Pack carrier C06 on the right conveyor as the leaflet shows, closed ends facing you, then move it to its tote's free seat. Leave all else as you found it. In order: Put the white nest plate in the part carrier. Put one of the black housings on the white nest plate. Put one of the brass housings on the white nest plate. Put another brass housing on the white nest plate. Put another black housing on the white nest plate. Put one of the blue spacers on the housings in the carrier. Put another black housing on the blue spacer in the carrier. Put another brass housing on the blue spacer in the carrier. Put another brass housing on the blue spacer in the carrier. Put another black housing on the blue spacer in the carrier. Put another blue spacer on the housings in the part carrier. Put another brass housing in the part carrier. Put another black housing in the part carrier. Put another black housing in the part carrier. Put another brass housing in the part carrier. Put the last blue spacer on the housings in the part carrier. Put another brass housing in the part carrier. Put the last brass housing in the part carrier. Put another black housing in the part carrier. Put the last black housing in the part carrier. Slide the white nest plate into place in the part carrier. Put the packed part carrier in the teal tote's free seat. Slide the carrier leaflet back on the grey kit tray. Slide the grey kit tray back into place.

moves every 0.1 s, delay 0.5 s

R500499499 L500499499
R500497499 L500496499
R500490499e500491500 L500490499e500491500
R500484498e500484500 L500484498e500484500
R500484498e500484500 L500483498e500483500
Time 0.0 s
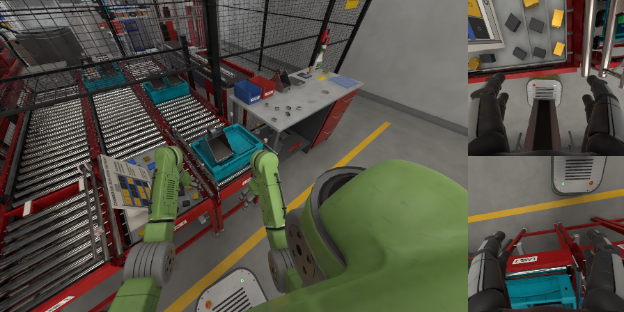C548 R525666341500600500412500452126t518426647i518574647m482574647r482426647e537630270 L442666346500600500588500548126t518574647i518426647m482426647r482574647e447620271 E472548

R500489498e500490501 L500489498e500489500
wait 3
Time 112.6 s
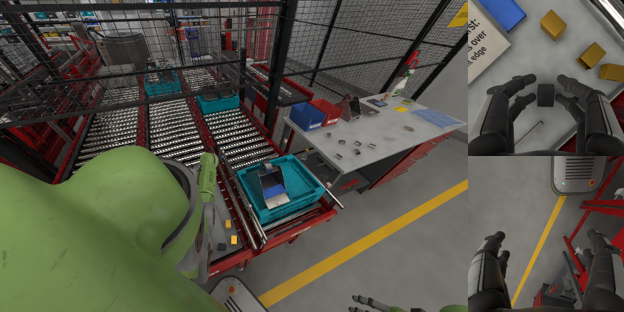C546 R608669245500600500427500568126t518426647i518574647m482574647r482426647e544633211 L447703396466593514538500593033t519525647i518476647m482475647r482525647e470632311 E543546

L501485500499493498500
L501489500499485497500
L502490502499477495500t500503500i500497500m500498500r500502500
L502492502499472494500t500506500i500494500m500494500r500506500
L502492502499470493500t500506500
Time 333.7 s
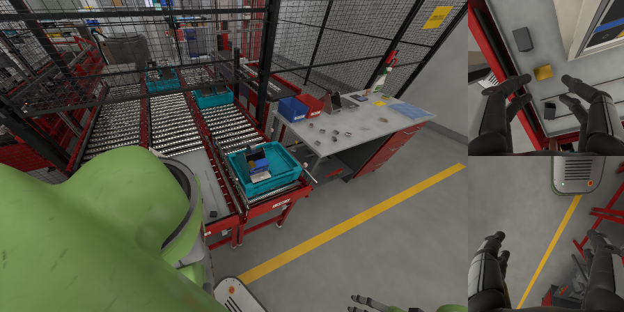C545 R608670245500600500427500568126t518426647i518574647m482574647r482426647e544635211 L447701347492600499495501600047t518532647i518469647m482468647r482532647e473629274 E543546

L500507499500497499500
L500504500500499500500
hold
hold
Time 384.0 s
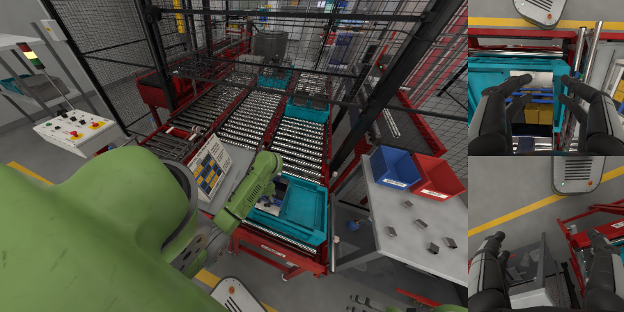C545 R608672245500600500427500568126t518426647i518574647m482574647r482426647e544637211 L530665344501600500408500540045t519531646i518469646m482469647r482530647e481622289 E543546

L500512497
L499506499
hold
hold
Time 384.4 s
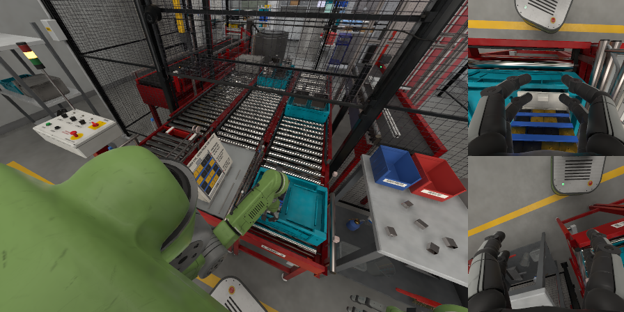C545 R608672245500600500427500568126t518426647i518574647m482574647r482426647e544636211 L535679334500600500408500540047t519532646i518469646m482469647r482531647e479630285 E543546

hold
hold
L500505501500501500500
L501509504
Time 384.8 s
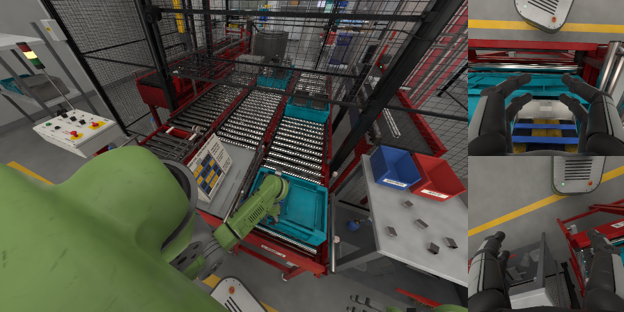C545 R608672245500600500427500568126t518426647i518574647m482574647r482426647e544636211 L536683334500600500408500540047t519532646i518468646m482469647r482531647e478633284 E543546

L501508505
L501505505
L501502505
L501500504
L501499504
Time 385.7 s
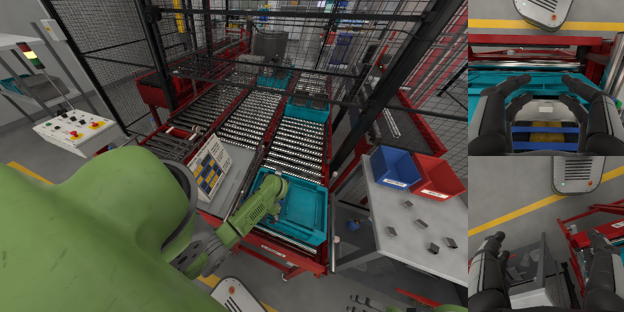C545 R608672245500600500427500568126t518426647i518574647m482574647r482426647e544636211 L537687336500600500409500540047t519532646i518468646m482469647r482531647e480634286 E543546

L502499507
L502499507
L502499506
L501499504
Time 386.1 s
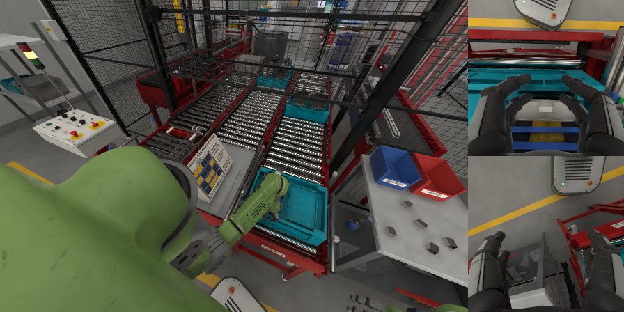C545 R608672245500600500427500568126t518426647i518574647m482574647r482426647e544636211 L538687339500600500409500540047t519532646i518468646m482468647r482531647e482634287 E543546

L501499503
hold
L499498500
L498491497
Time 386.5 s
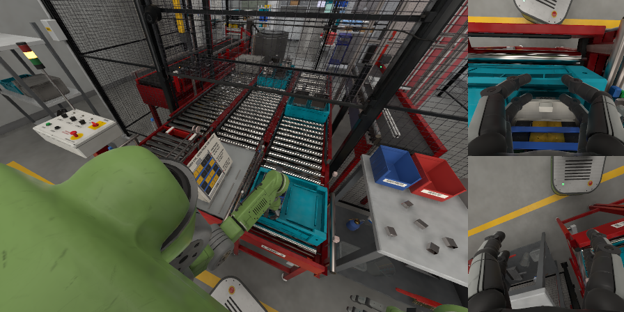C545 R608672245500600500427500568126t518426647i518574647m482574647r482426647e544636211 L540687342500600500409500540047t519532646i518468646m482468647r482532647e484633290 E543546

L497482495
L497469494
L498458496t500503500i500497500m500497500r500503500
L501454502t500505500i500494500m500495500r500505500
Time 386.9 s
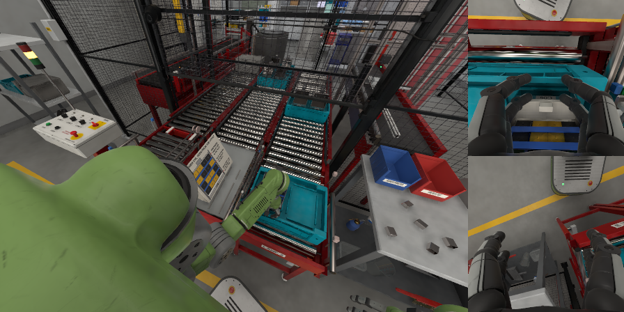C545 R608672245500600500427500568126t518426647i518574647m482574647r482426647e544636211 L540687343500600500409500540047t519532646i518468646m482468647r482532647e485633291 E543546

L503455508i500495500m500495500
L506462514e512471514
L507470517
Re500501500 L506479515e510478512
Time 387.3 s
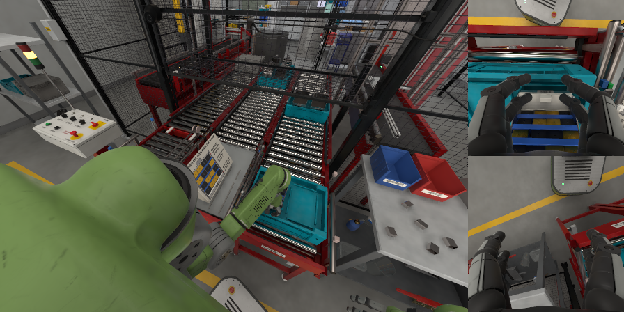C545 R608672245500600500427500568126t518426647i518574647m482574647r482426647e544636211 L539676342500600500409500540047t519532646i518468646m482468647r482532647e484631290 E543546

L504488510
L501493504
L499497500
L499499499
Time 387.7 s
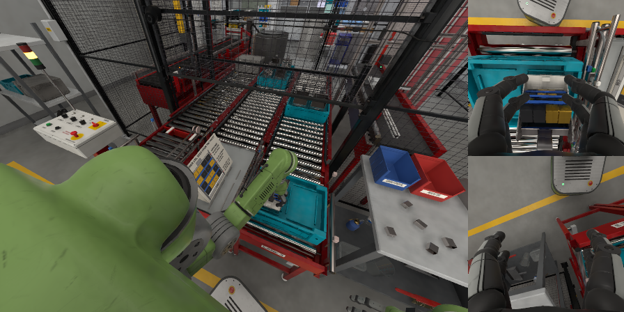C545 R608673245500600500427500568126t518426647i518574647m482574647r482426647e544637211 L541661345500600500409500540057t519536646i518464646m482464647r482536647e488621294 E543546

hold
hold
hold
Rt500498499i500502499m500502499r500498499
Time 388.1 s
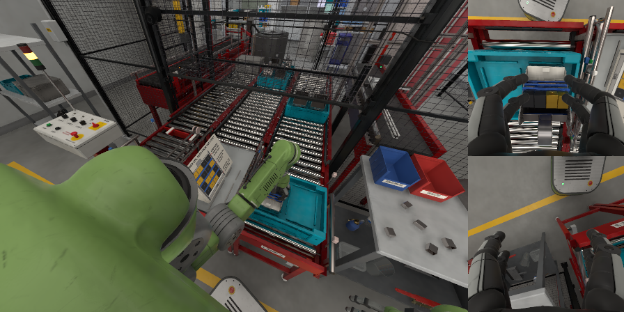C546 R608674245500600500427500568126t518426647i518574647m482574647r482426647e544638211 L543655350500600500409500540057t519536646i518464646m482464647r482537647e491615298 E543546

Rt500491495i500509495m500509495r500491495
Rt500482488i500519489m500519489r500481489
Rt500477483i500525484m500525484r500475484
Rt500480485i500521486m500521486r500479486
Rt500489491
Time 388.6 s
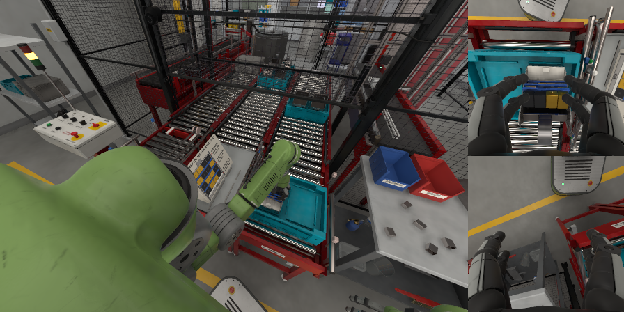C545 R608674245500600500427500568126t518426647i518574647m482574647r482426647e544638211 L543656350500600500409500540057t519536646i518464646m482464647r482537647e491615298 E543546

hold
Ri500502498m500502498r500498498
hold
R499498507t500506504i500494503m500494503r500506503 L502499506500500499500
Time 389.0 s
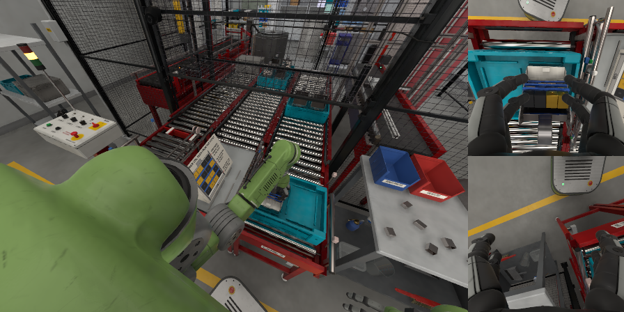C545 R608674245500600500427500568126t518410636i518589638m482589638r482411638e544638211 L543655350500600500409500540057t519536646i518464646m482464647r482537647e491615298 E543546

R500496521501499499500t500511509i500488508m500488508r500512508 L506499516499500498500
R501495532502499498500t500511509i500487508m500487508r500513508 L510500526497500497500
R501494536502499498500t500512509i500488508m500488508r500512508 L513501535497500495500
R500493540502498498500t500503501i500496502m500496502r500504502 L514502538497500495500
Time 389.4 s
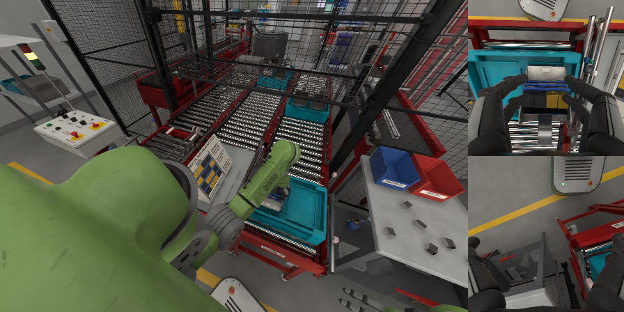C545 R608674245500600500427500568126t518399627i518602629m482602629r482398629e544638211 L543656350500600500409500540057t519536646i518464646m482464647r482537647e491615298 E543546

R499493546503498498500t500512506i500483508m500483508r500517508 L514503538497500495500
R497492549504498498500t500503502i500498502m500498502r500502502 L513504535498500495500
R496491550505498497500t500505503i500489505m500489505r500511505 L512505530499500496500
R495491550506498496500t500495498i500505498m500505498r500495498 L509506523500500497500
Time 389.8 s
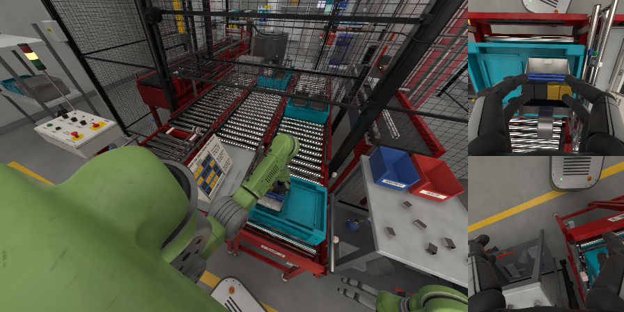C545 R608672255502600501426500567126t518409636i518590636m482590636r482410636e548639214 L547656359503600497409504540057t519536646i518463646m482463647r482537647e495615304 E543546

R494491550506497496500t500500501i500496502m500496502r500504502 L506506516
R492492549506496496500t500498500i500506498m500506498r500494498 L503505508
R489492548507496495500
R485493548509496494500i500504498m500504498r500496498 L499499499
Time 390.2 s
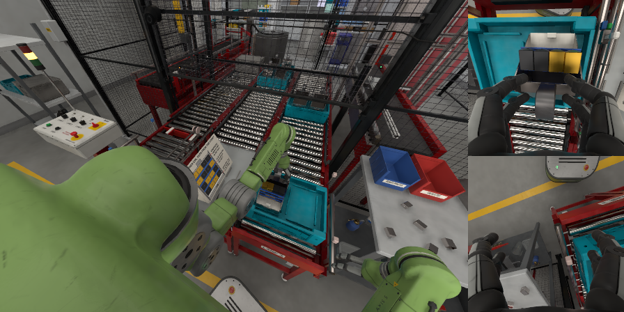C546 R608669275505600505424501565126t518418641i518581642m482581642r482419642e554639221 L553658374509599491409512540057t519537646i518463646m482463647r482537647e501612317 E543546

R480494546510495494500
R474496540512494493500
R467498533514493492500
R461500525515492491500
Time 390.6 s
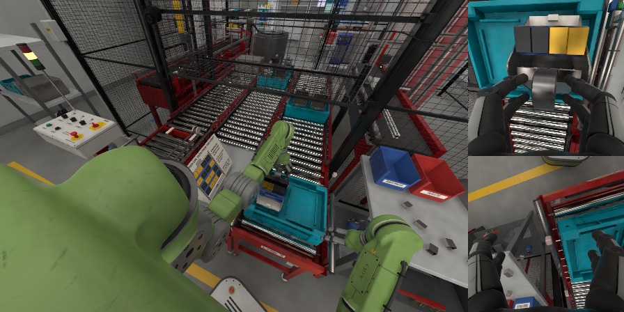C546 R605666298511599512421501562126t518416641i518581642m482581642r482419642e559640232 L556661380511599491409514540057t519537646i518463646m482463647r482537647e504611324 E543546

R457502517515492491500
R455504513516493492500
R453505514516493493500
R451505515515494494500
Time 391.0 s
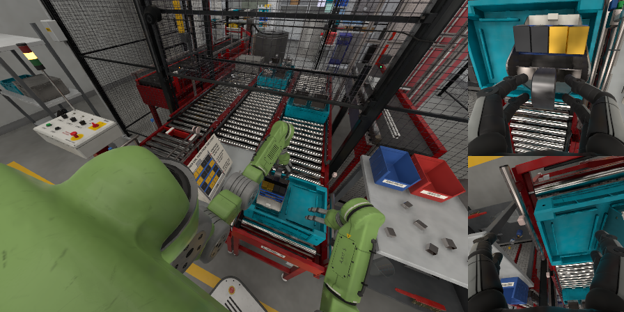C546 R595665318519594528417500555126t518415641i518584641m482584641r482416641e557641239 L556660380511599491409514540057t519537646i518463646m482463647r482537647e504611323 E543546

R451506516513495494500
R452507517512496495500
R452507519511498496500
R457507521509499497500
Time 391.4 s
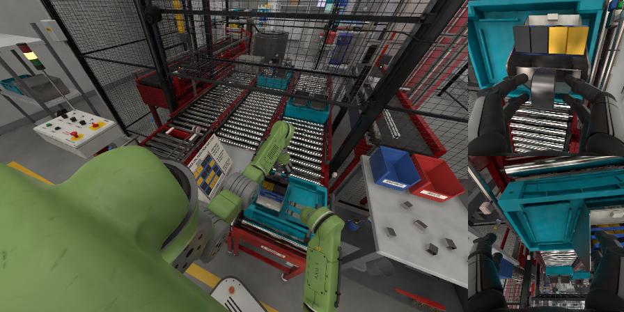C546 R577666328526583549411501546126t518415641i518584641m482584641r482416641e548646230 L556660381511599491409514540057t519537646i518463646m482463647r482537647e505611324 E543546

R465506524507499498500
R479506528505499499500
R497505531503499499500
R509505532
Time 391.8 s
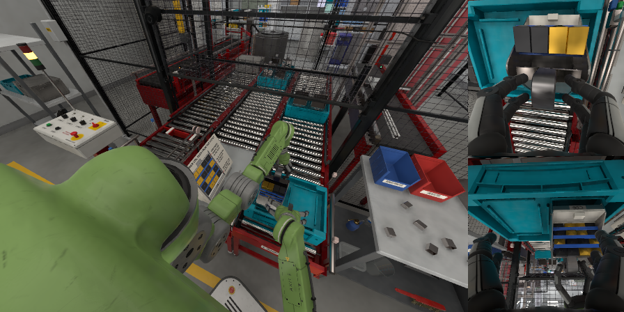C546 R555668336529570565409501541126t518415641i518584641m482584641r482416641e543648223 L556660381511599491409514540057t519537646i518463646m482463647r482537647e505611324 E543546

R514504531
R514503525
R511502517 L500499498
R506500509
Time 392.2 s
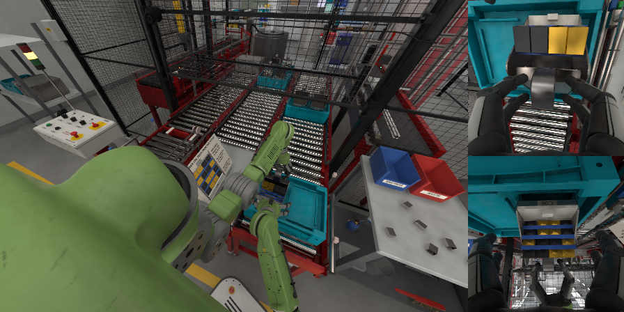C546 R543671349531564571408500540126t518415641i518584641m482584641r482416641e540647229 L556660381511599492409514540057t519537646i518463646m482463647r482537647e505611324 E543546

R503499503
hold
hold
Rt500508505i500494504m500494504r500506504 Lt500495500i500505500m500506500r500494500
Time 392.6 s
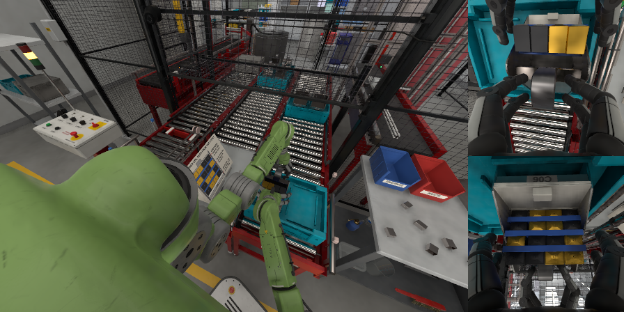C546 R548673362531563571408500540126t518415641i518584641m482584641r482416641e539644240 L556661380511599491409514540057t519537646i518463646m482463647r482537647e505611323 E543546

Rt500514506i500489506m500489506r500511506 Lt500489500i500511500m500511500r500489500
Rt500514505i500488505m500488505r500512505 Lt500488500i500512500m500512500r500488500
Rt500509502i500488503m500488503r500512503 Lt500488500i500512500m500512500r500488500
Rt500495498i500490501m500490501r500510501 Lt500489500i500512500m500513500r500487500
